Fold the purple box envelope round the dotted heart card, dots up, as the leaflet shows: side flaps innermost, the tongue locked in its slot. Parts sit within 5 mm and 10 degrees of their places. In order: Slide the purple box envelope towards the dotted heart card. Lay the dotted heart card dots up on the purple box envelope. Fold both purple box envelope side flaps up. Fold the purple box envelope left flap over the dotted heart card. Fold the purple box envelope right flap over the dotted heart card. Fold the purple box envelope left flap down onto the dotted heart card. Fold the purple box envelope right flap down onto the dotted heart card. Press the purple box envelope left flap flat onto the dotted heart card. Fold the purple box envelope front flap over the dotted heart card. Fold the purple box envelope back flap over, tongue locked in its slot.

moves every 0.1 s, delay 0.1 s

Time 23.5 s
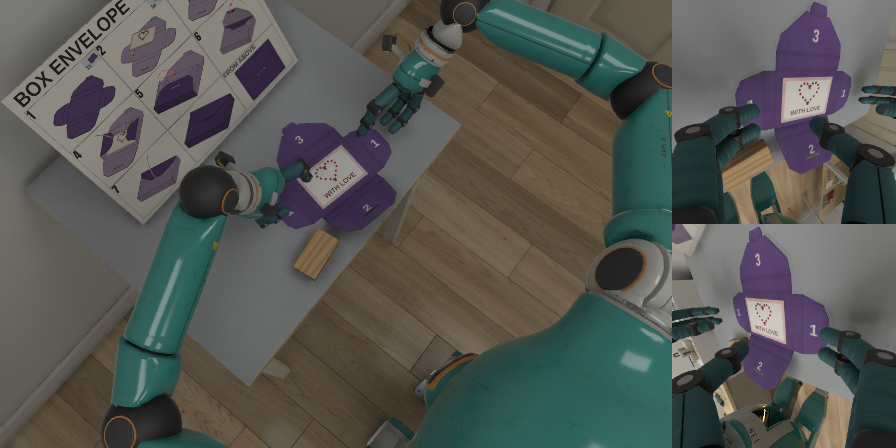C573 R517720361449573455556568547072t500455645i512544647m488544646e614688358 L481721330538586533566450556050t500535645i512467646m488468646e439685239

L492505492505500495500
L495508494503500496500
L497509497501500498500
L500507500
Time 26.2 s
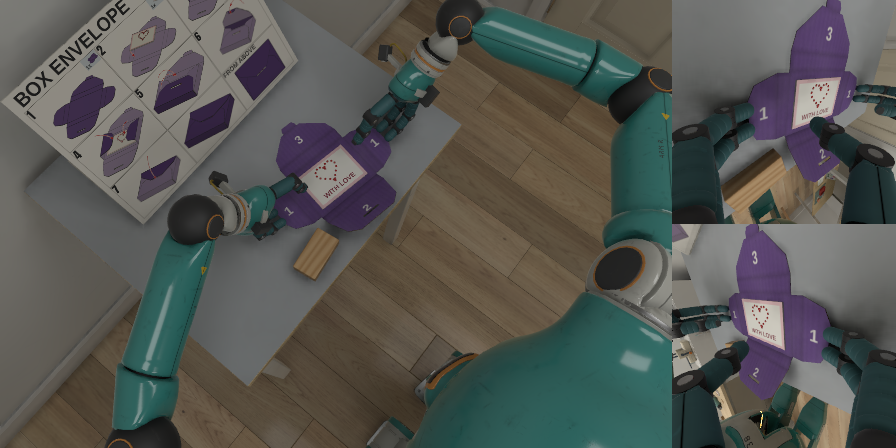C573 R515724359448573456555568548076t500455645i512547646m488548647e614690357 L479728328545581538561441553057t500536645i512461647m488461647e438693233

R495490496i500495501 L505490504i500505499
R494491495m500494500 L507491505i500506499m500506499
R492493494i500493500 L508492506i500507499m500507499
R491494493i500493500m500493499 L509493507i500507499m500507499
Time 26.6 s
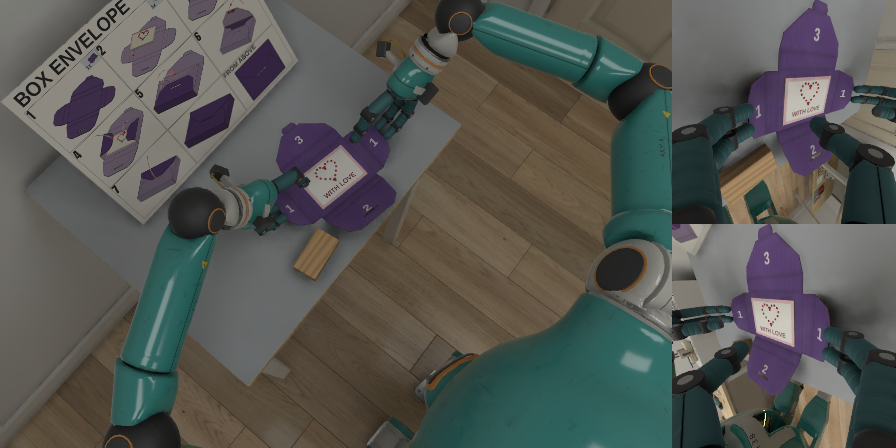C573 R513719358448573456555568548075t500455645i512547647m488548647e614689358 L481724329545581538561441553056t500536645i512463646m488462647e438691235

R491496492i500494500 L510496508i500506500m500506500
R491498492m500498500 L509499508m500504500
R492499493i500500501m500502501 L509499507m500501501
R493500494i500502501 L507500506i500498501m500499501
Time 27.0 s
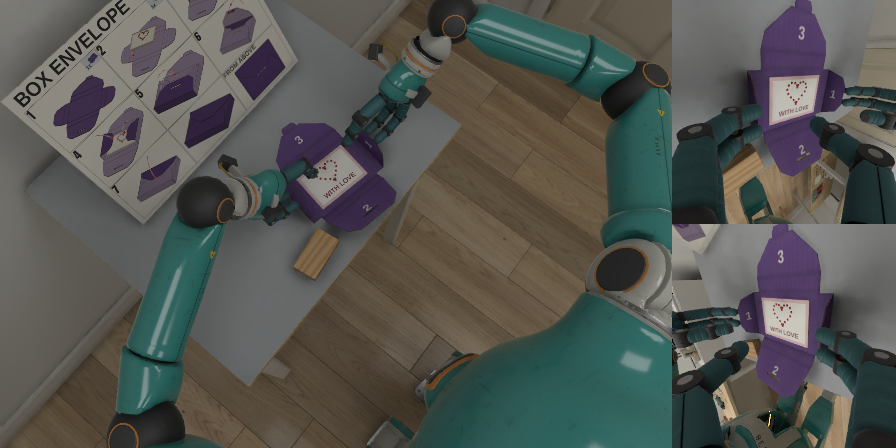C573 R510717354448573456555568548069t500455645i512539646m488542646e611689358 L484721332545581539561441553048t500536645i512470646m488470646e440689238

R495500495i500503501 L506501505i500497501m500498501
R498500498i500505500 L502501502i500496501m500497501
R501501501i500505500 L499501499i500496501m500496501
R505501505i500506500 L494502495i500495501m500495501
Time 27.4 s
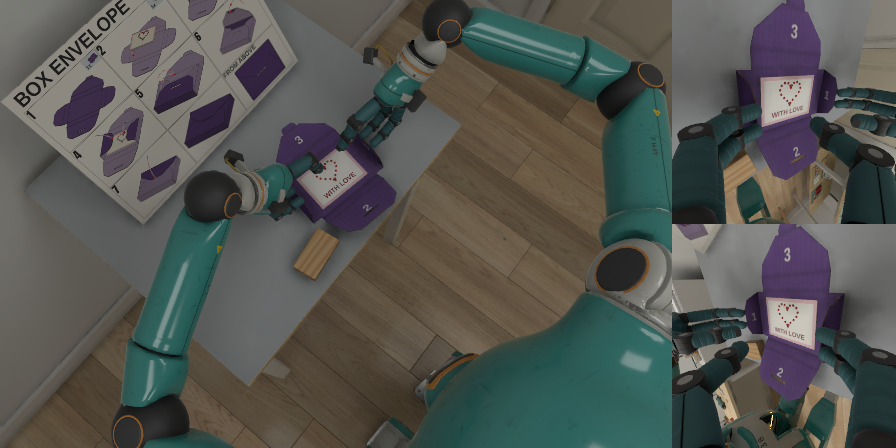C573 R508717353448573455554569548070t500454645i512540647m488544647e610689359 L486721334545580539561440553049t500536645i512470646m488470646e441689240

R509502508i500507500 L491503492i500494501m500495501
R511504510i500507500 L489505491m500494501
R511507510i500507500 L488507490i500494500m500494501
R510509509i500507500 L490510491i500494500
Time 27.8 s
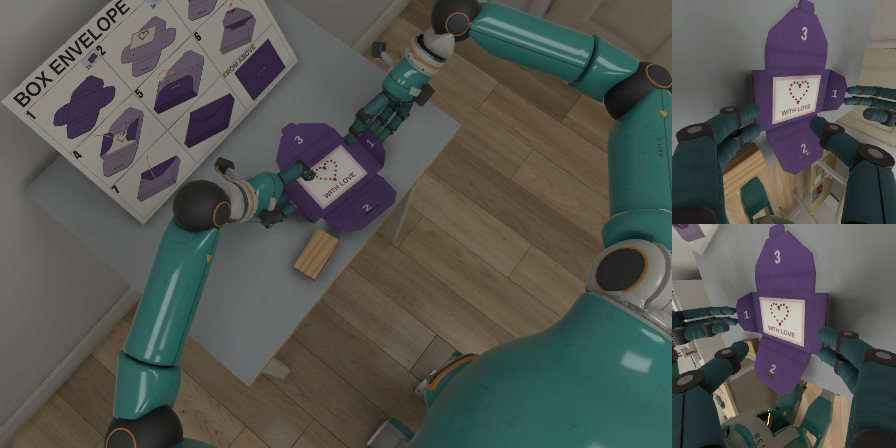C573 R512718356448573456555569548072t500454645i512543646m488545647e612689358 L482722330545580539561440553052t500536645i512467647m488467647e439689237

R509510508m500499499 L492511493i500497500m500496500
R506513505 L494513496i500501500m500499500
R502514502m500497499 L497514498i500502500m500502499
R500510501i500501500m500498500 L499510499i500502500
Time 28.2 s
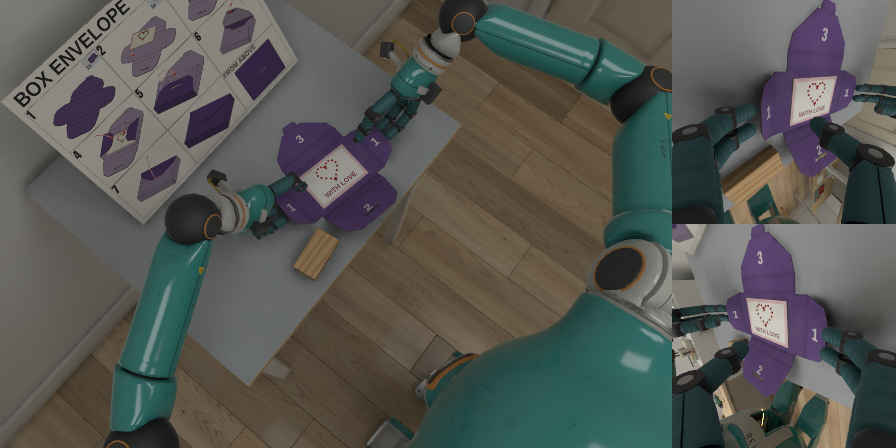C573 R515723359448572455554569548075t500455645i512547646m488545646e615690357 L479727328545580539561440553055t500536645i512463647m488463647e438692233

Ri500497500 Li500502500
L500500500
Ri500497500 Lm500501500
R500499499 L500499500
R500491499 L500491500
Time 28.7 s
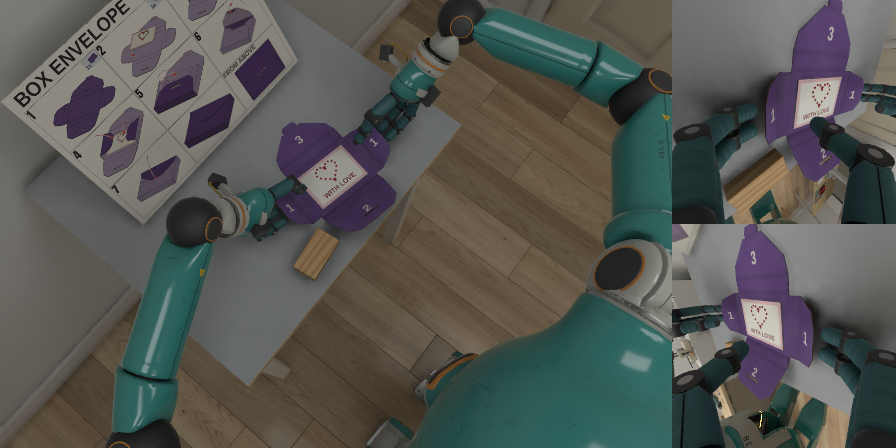C573 R515725359448573455554569548073t500455645i512545646m488544646e615691357 L479729328545580539561440552053t500536645i512465647m488465646e438693232

R500485499 L501484501
R498490498 L503490503500501501500
R496500496 L505500504
R496502497 L504502504500500500500
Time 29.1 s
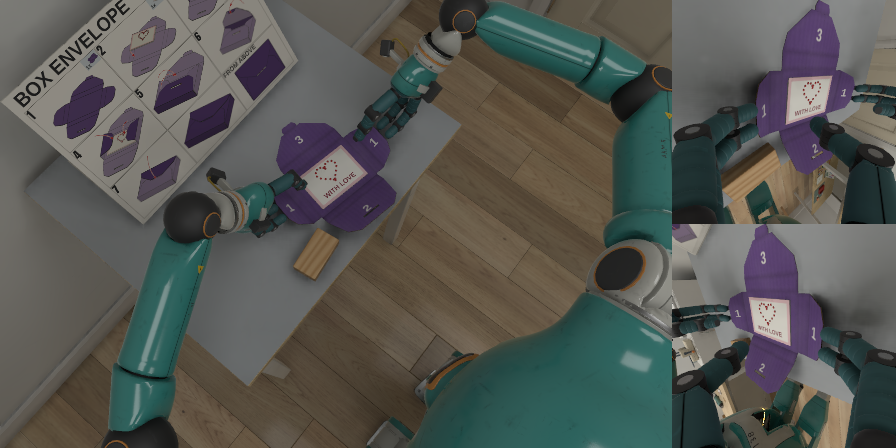C573 R515720359448573455554569548072t500455645i512545646m488544646e615689357 L480724328545580539561441552053t500536645i512465647m488465646e438691234

R497499498 L503499503
R496497497499500501500 L504497503
R495496496 L505497504
R494497496 L505497504
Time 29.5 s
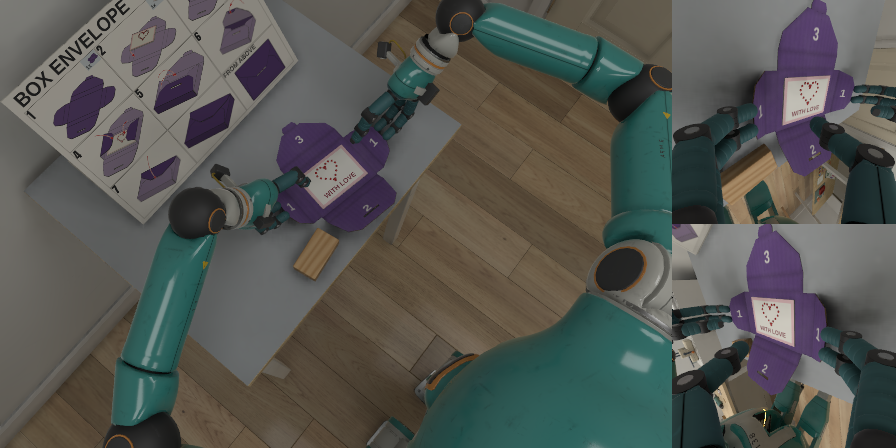C573 R514720358448573455555569548073t500455645i512545646m488544646e614689358 L481724329545581539561441552053t500536645i512465647m488465646e439691235

R494497495m500500501 L505497504
R494498495i500499501 L506498505
R493498494 L506498506m500500501
R493499494 L507499506m500500501
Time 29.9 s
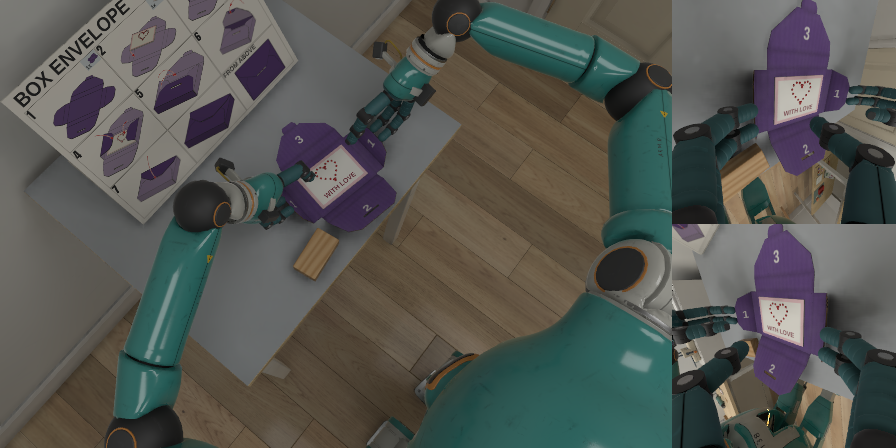C573 R512718356447572455554569548072t500455645i512544646m488543647e612689358 L483722331545581539561441552053t500536645i512466647m488466646e439689237

R493500494m500502500 L506500505
R493501494i500501500 L506500505
R494502495i500502500 L506500505
R495501496 L505500505
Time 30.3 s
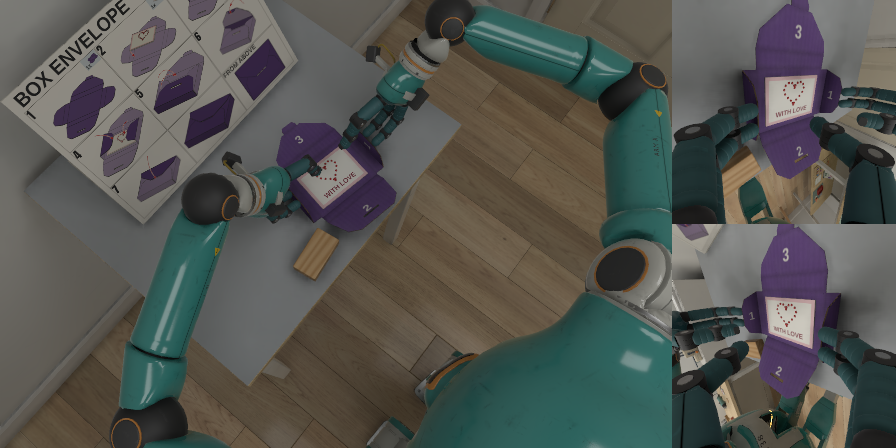C573 R509717353447572455554569548072t500455645i512543647m488544647e610690358 L486722334545581538561441552053t500536645i512466647m488466647e441689240

R496501497 L504501504
Ri500501500 L501500501m500500499
R501500501 L498500498
R507499506 L492500493
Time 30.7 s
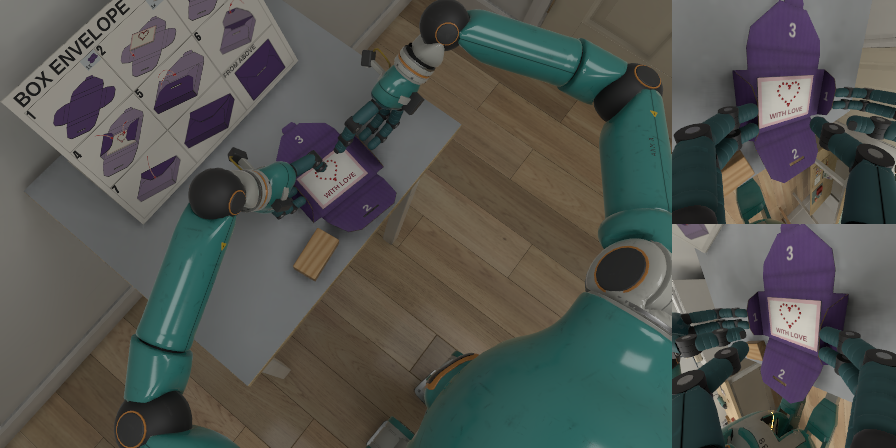C573 R507718352447572455554569548073t500455645i512544647m488545647e609690359 L487722335545581538561441552053t500536645i512466647m488466647e442689241

R513500511i500501499 L487501489
R514503511i500500499 L487503489
R512505510 L488504490
R510507509 L490506491
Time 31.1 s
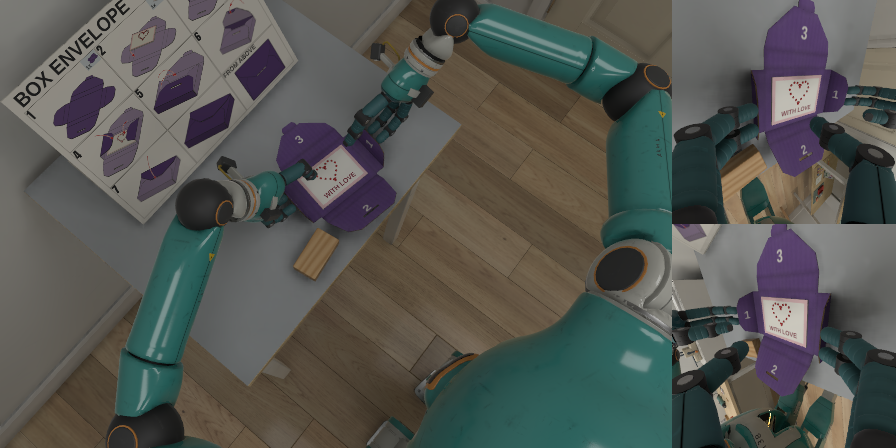C573 R512718356447572455554569548073t500455645i512545646m488545647e612689358 L483722331545580539561441552053t500536645i512466647m488466646e439690237

R509509508i500500501 L491510492
R506513505 L495513496
R503515502 L498515499
R501510500e502500499 L499510500
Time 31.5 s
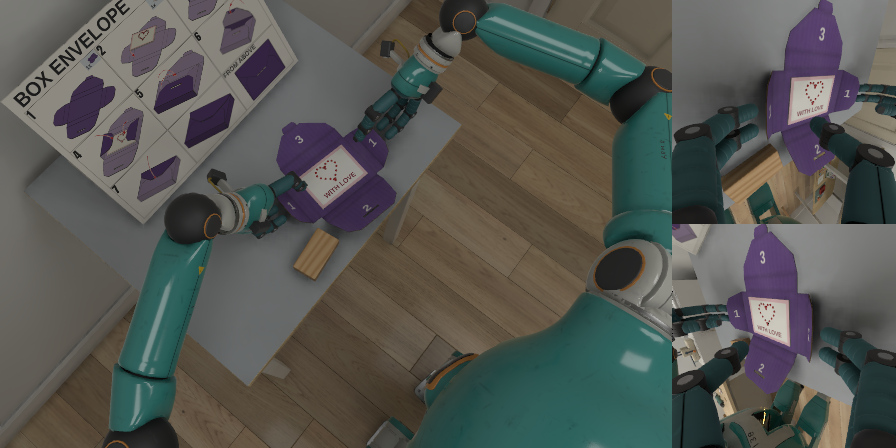C573 R515722359447572455554570547073t500455645i512545647m488545647e615690357 L479726328545580539561441552053t500536645i512466647m488466646e438692233

R500503500 L500503500
hold
hold
R498501500505500494500
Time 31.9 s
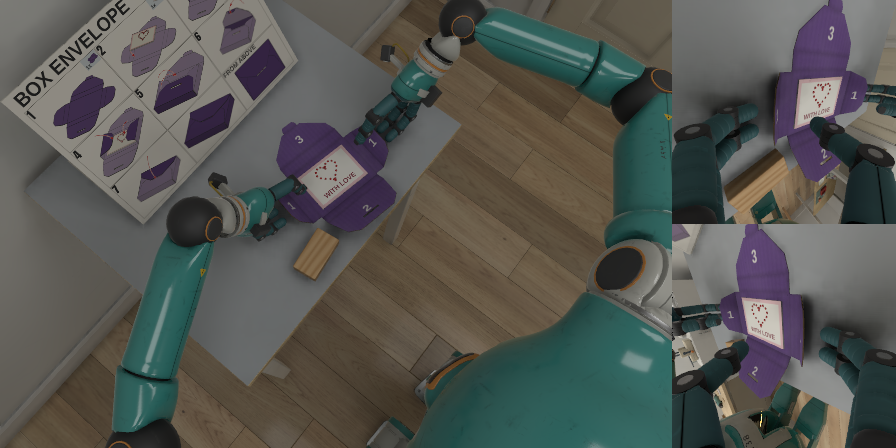C573 R516725359447572455554570548073t500455645i512545647m488545647e615690357 L479729328545580539561441552053t500536645i512466647m488466646e438693232

R497501501510500489500 L501500501
R496501501511501487500 L501500501
R496502501511501487500 L502501502
R496502501512500486500
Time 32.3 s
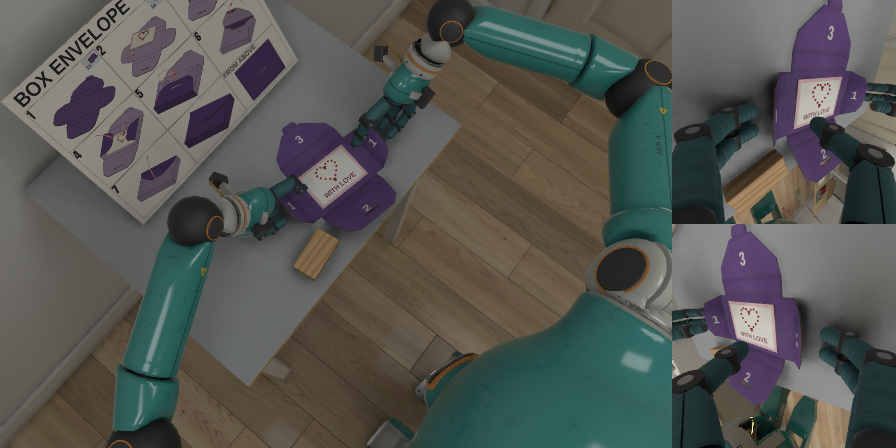C573 R515725360457583464563556554073t500455645i512545647m488545647e611687359 L479729328545580539561441552053t500536645i512466647m488466646e438693233

R495502501512500486500 L502500501
R494503499512500486500 L501500501
R495504499512500486500 L502501502
R494504499512500486500
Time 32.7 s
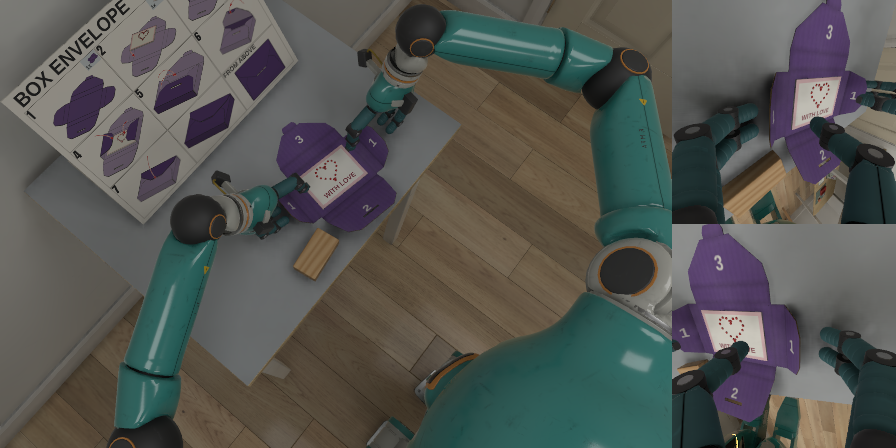C573 R513727360476595481572531562073t500455645i512545647m488545647e600684361 L480729329545580539561441552053t500536645i512466647m488466646e439693234

R493505499512501486500 L501500501
R493505499511501487500 L501500501
R495505499510500488500 L503501502
R497507499506500493500 L506501505
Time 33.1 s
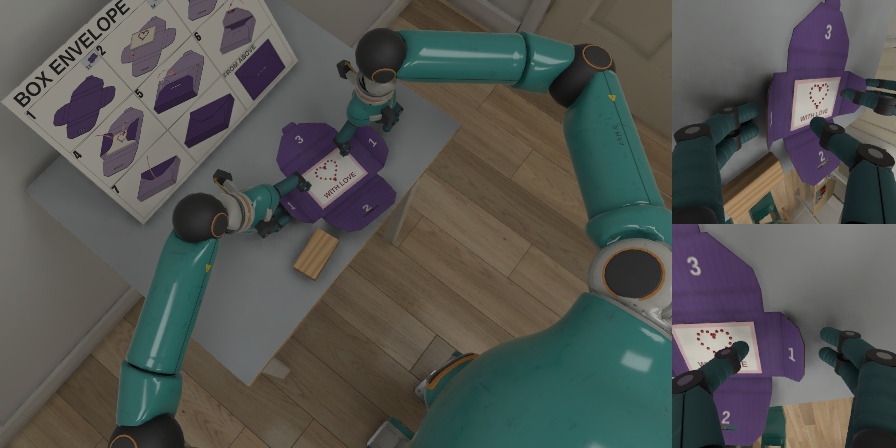C573 R511729360497600498576504565073t500455645i512545647m488545647e587683362 L481729329545580539561441552053t500536645i512466647m488466646e439693234

R499510499 L510500509
L511500510
L509501508
L506499505
